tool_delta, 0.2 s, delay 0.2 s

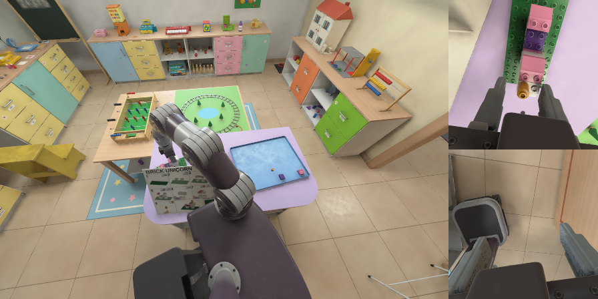R 529 643 -302, 0 100 0, 42 0 -91, 94. L -308 772 465, 0 100 0, -41 0 91, 45. Base. Head 65 56. Camera 1676, 0 83 56, 100 0 0

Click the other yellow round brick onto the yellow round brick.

R500500500 L467487466501500500500 B500500500
